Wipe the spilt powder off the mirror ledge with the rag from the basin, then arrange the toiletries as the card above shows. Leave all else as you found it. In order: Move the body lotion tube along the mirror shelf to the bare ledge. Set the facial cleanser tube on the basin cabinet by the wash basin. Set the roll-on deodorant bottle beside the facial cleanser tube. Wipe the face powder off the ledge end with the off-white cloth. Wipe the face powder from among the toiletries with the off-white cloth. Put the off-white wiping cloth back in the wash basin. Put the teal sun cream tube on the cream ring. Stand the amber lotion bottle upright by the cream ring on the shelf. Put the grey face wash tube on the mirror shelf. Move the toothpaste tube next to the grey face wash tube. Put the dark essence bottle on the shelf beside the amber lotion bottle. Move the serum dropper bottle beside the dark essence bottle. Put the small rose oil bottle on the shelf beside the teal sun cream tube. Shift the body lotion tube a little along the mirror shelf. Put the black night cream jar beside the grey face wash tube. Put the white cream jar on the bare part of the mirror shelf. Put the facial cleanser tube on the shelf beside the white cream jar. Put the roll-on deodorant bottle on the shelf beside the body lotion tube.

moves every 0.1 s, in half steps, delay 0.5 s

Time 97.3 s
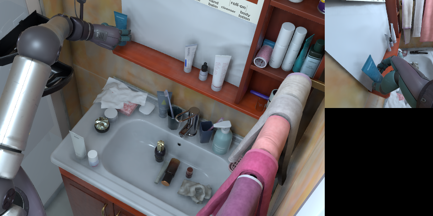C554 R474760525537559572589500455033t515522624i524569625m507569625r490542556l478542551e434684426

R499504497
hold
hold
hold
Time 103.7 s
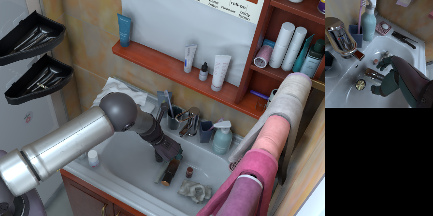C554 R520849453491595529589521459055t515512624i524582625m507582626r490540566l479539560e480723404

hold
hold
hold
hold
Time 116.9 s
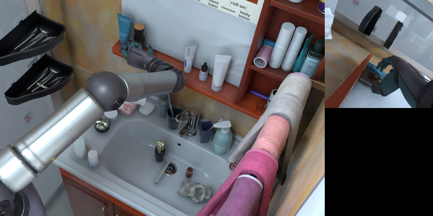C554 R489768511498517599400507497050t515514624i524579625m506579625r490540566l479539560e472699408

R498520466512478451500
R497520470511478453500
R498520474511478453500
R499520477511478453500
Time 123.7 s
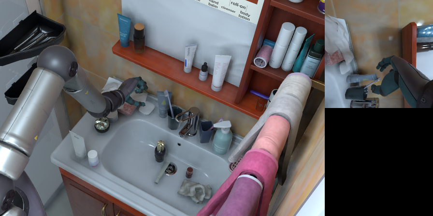C554 R494815497575563517499474597050t515514624i524579625m506579625r490540566l479539560e438706433

R505518504487484456500
R504512501492488468500
hold
hold
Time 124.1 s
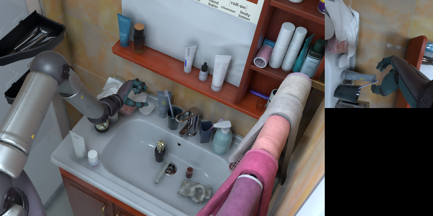C554 R495818498588543521484484598050t515514624i524579625m506579625r490540566l479539560e431717436

hold
hold
hold
hold
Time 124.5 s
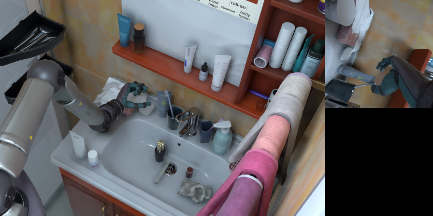C554 R497820499593525526474495596050t515514624i524579625m506579625r490540566l479539560e428725437

R501500496
hold
hold
R501498498
R501498498
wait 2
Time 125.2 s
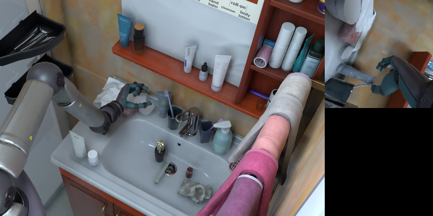C554 R497820499594523527473496596050t515514624i524579625m506579625r490540566l479539560e428725437

R501502498496496492500
R503504499496494486500
R503504499496494486500
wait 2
R499498496
hold
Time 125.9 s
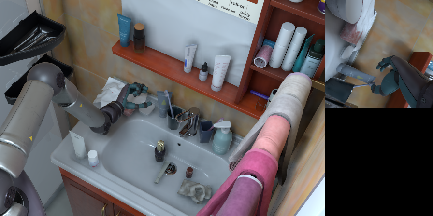C554 R497820500594521528472498596050t515514624i524579625m506579625r490540566l479539560e428726437

hold
hold
hold
Re516496497
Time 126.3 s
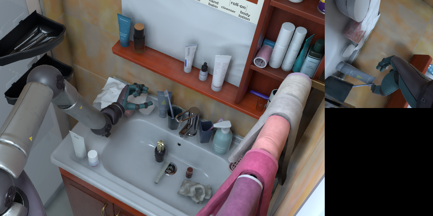C554 R497821500594517529470500596050t515514624i524579625m506579625r490540566l479539560e427728437

Re532494493
Rt500503500i500498500m500498500e545490490
R508508501t500506499m500497499r500500499
R522522505t500501500i500499500m500499500r500501500
R535542509t500508499i499496500m500496499r500500499l500501499
R547556511t500499501i500500501m500500501r500500501l500501500
R553566513t500507500i500497500m500497500r500500499l500500499
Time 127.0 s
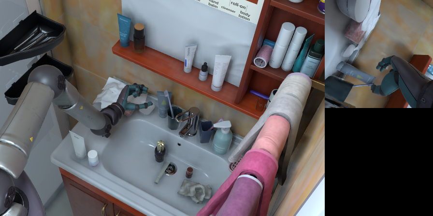C554 R497821500594517529471500596050t515514624i524579625m506579625r490540566l479539560e431727436

R555566512t500497500i501500500m500500501r500500501l500500501
R547558511t500498500
R539548509i500501500m500501500
R532538506
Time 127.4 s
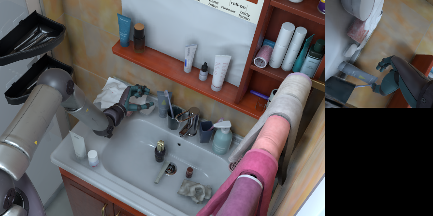C554 R501825501594517529471500596041t515520624i523576625m506576625r490540566l479539559e436733434

R528532505r500500499
R520524502
hold
hold
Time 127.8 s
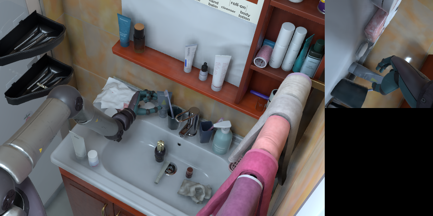C554 R509835503594517529471500596042t515519624i524575625m506576626r490540567l479539560e441747429

hold
hold
Rt500502500i500498500m500498500
Rt500505500i500495500m500495500
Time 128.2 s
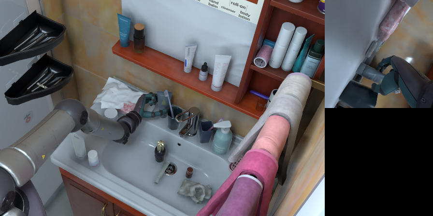C554 R513840504594517529471500596043t515518624i524576625m506576625r490540566l479539560e443754426

Rm500495500
Rt500504500i500495500m500495500
Rt500504500i500495500m500495500
Rt500504500i500495500m500495500
Rt500504500i500501500m500495500
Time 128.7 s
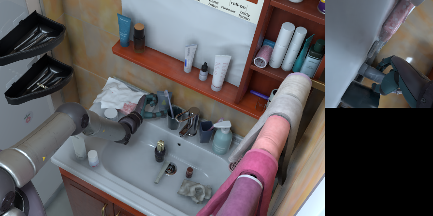C554 R514841505594517529470500596041t515519624i524575625m506575625r490540566l479539560e443755425

Rt500499500m500495500
Rm500495500
Rt500504499i500497500m500499499l500500499
Rt501510498i499495499m500499499r500500498l500500497
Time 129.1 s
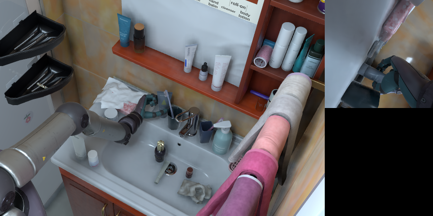C554 R514841505594517529470500596029t515525624i524569625m506568625r490540566l479539560e443755425

Rt500508498m500500499r500500497
Rt500506499m500498499r500500497l501500497
R497492503t501507499m500497499r500500497l501501498
R495484509i500496500m500496499r500500497l501501498
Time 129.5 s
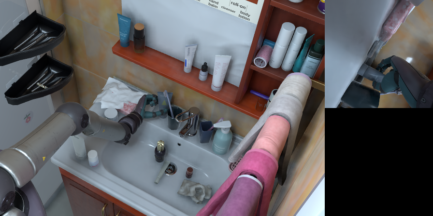C554 R514841505594517529470500596028t515524625i524570625m506563626r490540566l479539560e443755425

R489474520t501508498r500500497l500500498
R485466527t500508498i500495499r500500497l500500498
R477456532t500510498m499495499l500500498
R469444532t500511498i499494499m499494498r500501498l500501498
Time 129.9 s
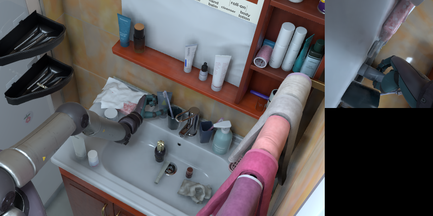C554 R514841505594517529470500596025t515527624i523568625m506565625r490540563l479539557e443755425

R460432525500500500500t500512497i499494499l500501498
R453424516r500501498
R451420503m500495498l500501499
R450418492r499501499l500501499
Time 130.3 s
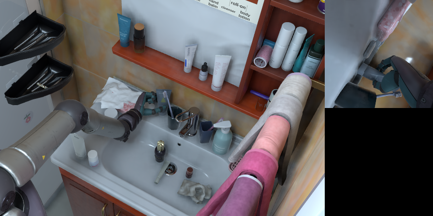C554 R512837508594517529470500596024t516527624i524568625m507565625r490540559l479540554e442751427

R453426476504502499500
R455438462509504499500
R458444440518508495500r500502499
R457442419527512494500e483454507
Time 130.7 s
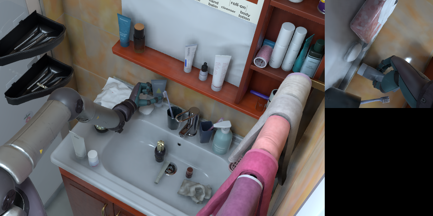C554 R506828512594518529470500595024t515527624i524567626m506564625r491541557l478541552e437739432

R454434401537516491500
R454426390543518491500
R455420387545518490500
R459412388547518490500
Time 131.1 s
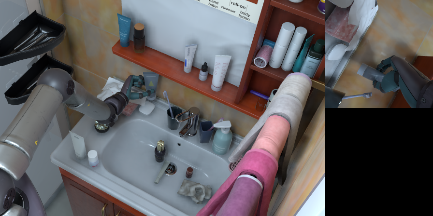C554 R499817509594517529471498596024t515527624i524567626m506564625r490542556l478542551e433726435

R466402392547518490500
R471394400547520490500
R482382414545520491500
R494374429540518492500
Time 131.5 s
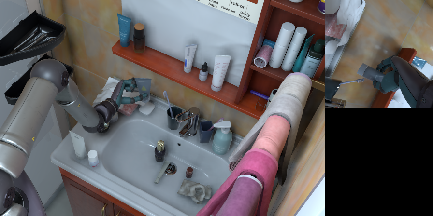C554 R492806494597508524478480596024t515527624i524567626m506564625r490543556l478542551e430719436

R510366455529514495500
R525366481518510497500
R541374515499506502500
R555386543484500505500
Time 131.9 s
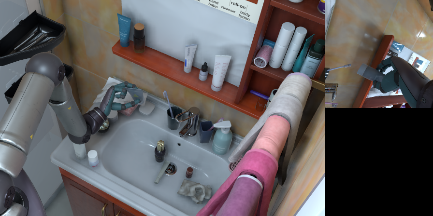C554 R487791478599500516486458589024t515527624i524567626m506564625r490543556l478542551e430712436

R563408565468496507500
R566428576459490510500
R565452580455488510500
R560468580452488512500
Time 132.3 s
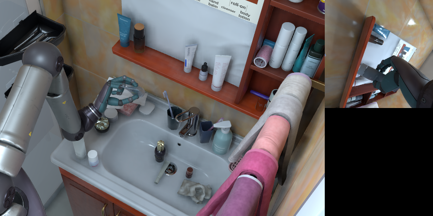C554 R488771471600496508491445583024t515527624i523567626m506564625r490543556l478542551e431696432

R557486577452488512500
R553498576452486512500
R545508567456488511500
R538512557466490508500
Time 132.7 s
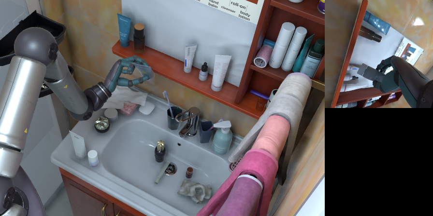C554 R498758481599501511491458590024t515527624i524567626m506564625r490543556l478542551e431681426

R526512536477492505500
R515508519486494504500
Rt499512497
hold
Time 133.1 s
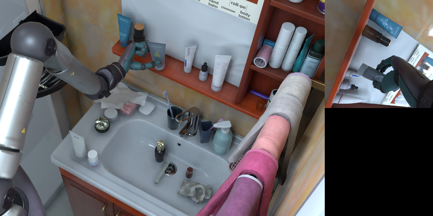C554 R507756494598510515487482597024t515527624i524567626m506564625r490543556l478542551e432676422

R499498497
hold
hold
hold
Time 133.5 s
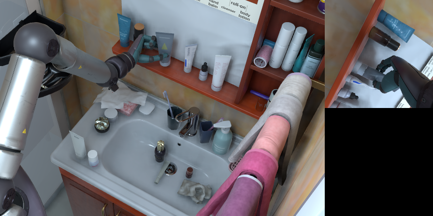C554 R511758501597515517483495598024t515527624i524567626m506564625r490543556l478542551e433677422

R505508510496500501500
R512518521491498501500
R515526526491498501500
R514532521493498502500
R508528513
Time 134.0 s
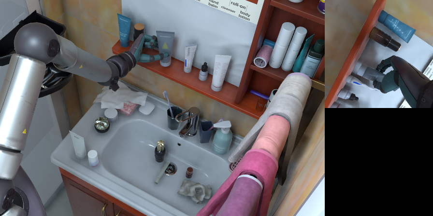C554 R511758501597516518483495598023t514527624i523567626m506564625r490543556l478542551e434677422

R504522506
hold
hold
R499502496t502511497
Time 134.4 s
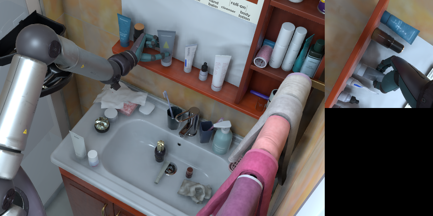C554 R513761504597517518482499598023t514527624i523567626m506564625r490543556l478542551e435681424

hold
hold
Rt501506499i500497499m500497499
Rt499500500i500501500m500500501
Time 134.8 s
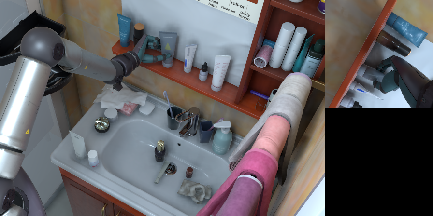C554 R514764506597517518482500598023t514527624i523567626m506564625r490543556l478542551e435683425

Rt500498500i500502500m500502500
Rt500496500i500504500m500504500
Rt501495500i500506500m500508499r500499502l500499501
Ri500504500r500496504l501498505
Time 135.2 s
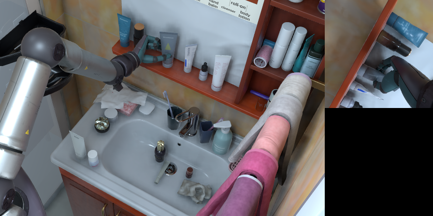C554 R514765506597517518482500598024t514527624i523567626m506564625r490543556l478542551e435683425

Rt501498500r500499505l500499503
Rr500499503l501499505
Rr500501504l501499504
hold
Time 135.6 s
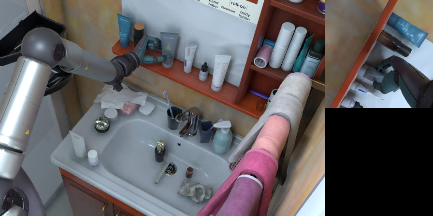C554 R514765506597518518482500598030t514523624i523570625m506567625r490543556l478542551e435683425

Rr500500503l500499502
Rr500500502l500500502
Rl500500501
Rr500499501
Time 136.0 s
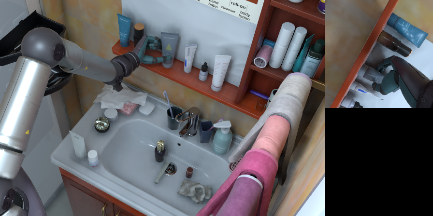C554 R514765506597518518482500598038t515521624i523573626m506573625r490541561l478540556e435683425

Rr500499501
R491496495t500499500i500501500m500501500
R477494493r500500501
R462492488
R449488483501496498500e482478492
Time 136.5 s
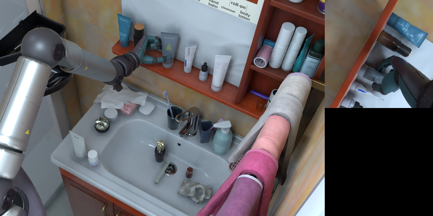C554 R514765506597518518482500598038t515520624i523573626m506573625r490540565l479539559e435683425

R443490467501488496500
R443492437502476494500
R452500409502466492500
R464508390505456491500
R482518387507452492500
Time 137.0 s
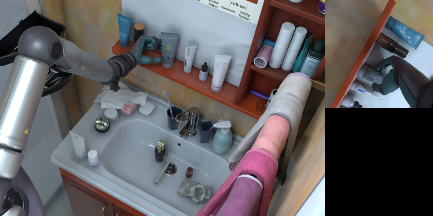C554 R509764505597517518481500598039t515520624i524574626m506574625r490540566l479539559e433681425

R504526392508450490500
R525530405508450490500
R544534422509448490500
R562536440509448490500
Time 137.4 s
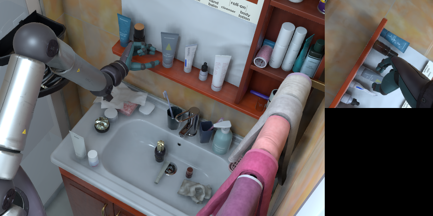C554 R501764494594513533467500594039t515520624i524574626m506574625r490540566l479539559e435675421

R578536460510448489500
R586534480511450487500
R590528500513452487500
R580522513510458489500
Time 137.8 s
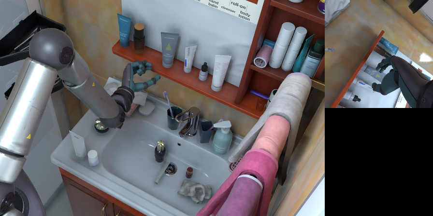C554 R503768481582506557443499582039t515520624i524574626m506574625r490540566l479539559e446679418

R563512520509464490500
R541506517507474492500
hold
hold
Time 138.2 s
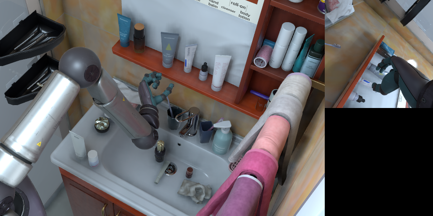C554 R515773478564498577423499564039t515520624i524574626m506574625r490540566l479539559e461694416

hold
hold
R501498498500500500500
hold
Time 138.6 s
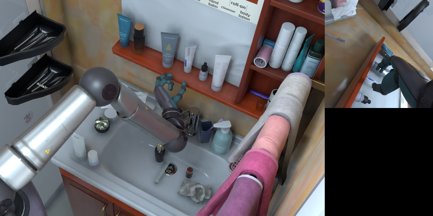C554 R523774481550492586414500550039t515520624i524574626m506574625r490540566l479539559e468705414

R499498497
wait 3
R510496516
R521494532
R533492553
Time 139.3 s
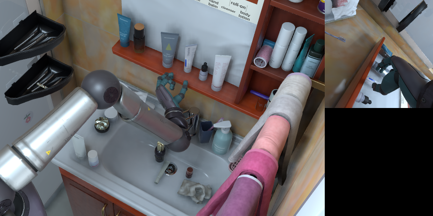C554 R523774482549491587413500549039t515520624i524574626m506574625r490540566l479539559e469706414

R539490561
R536492558
R530492550
R525494540
R521494534
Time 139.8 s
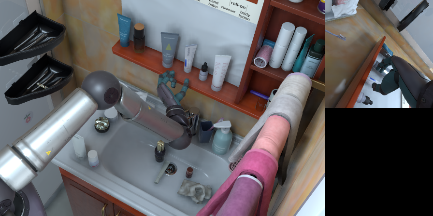C554 R526774486549491587413500549039t515520624i524574626m506574625r490540566l479539559e469708414

R514496521
hold
hold
hold
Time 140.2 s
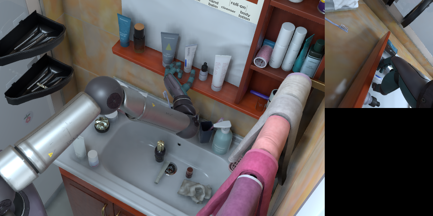C554 R531773495549491587413500549039t515520624i524574626m506574625r490540566l479539559e470713414

hold
Rt500505500i500494500m500496500
hold
Rt500505500i500494500m500496500
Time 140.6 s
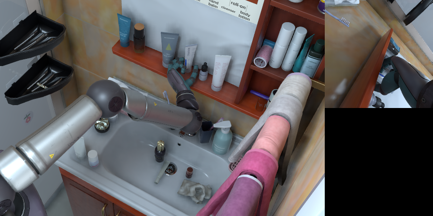C554 R533773498549491587413500549039t515520624i524574626m506574625r490540566l479539559e471715414

Rt500504500i500494500m500496500
Rt500504500i500494500m500496500
Rt500504500i500494500m500496500
Rt500505500m500496500
Rt500499500i500499499m500496500
Rm500496500
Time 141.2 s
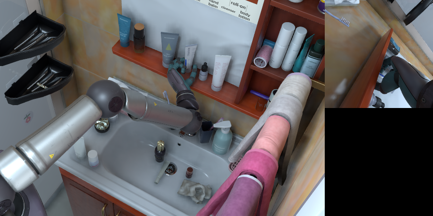C554 R533773498549491587413500549029t515525624i524568626m506570625r490540566l479539559e471715414

Rt501504499i500496499m501500500
Rt501511498i499495499m500500499r500500499l500500499
Rt501515497i499493499m500498499r500500497l501500497
R499496497i499493498m500496498
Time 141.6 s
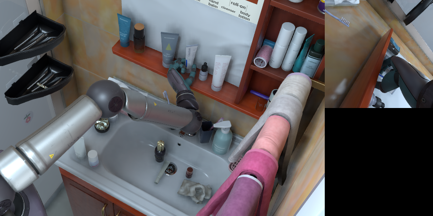C554 R533773498549491587413500549022t515527625i524564626m506565625r490540566l479539559e471715414

R497486495500502500500i499492498m500495498r500500497l501501497
R496474494500506500500r500500497
R487462487500516500500r500500497l500500498
R475454479502524501500t502511497r500500497l500500498
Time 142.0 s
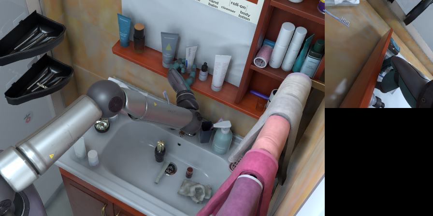C554 R533773498549491587413500550020t515529624i524563626m506564625r490540566l478539559e471715414

R461450472502534501500
R447444470502540501500r500501497l500501498
R429442473501546503500
R413444478499548502500
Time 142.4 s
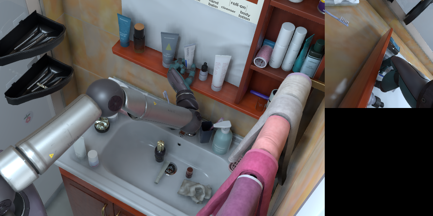C554 R533771498551492586414500551018t514530624i524562626m507563624r490540562l479540555e469711414

R399456493499548502500r499501498l500501498
R394472510499546502500
R400500529500544500500
R412524543498542499500r500502499
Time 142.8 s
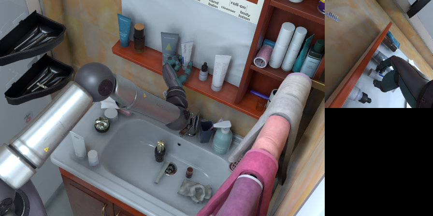C554 R528763494565491575424499565017t514530624i524562626m507563624r490541558l479541553e461694417

R435542546498538499500
R457546543498532499500
R477536526
R490520511
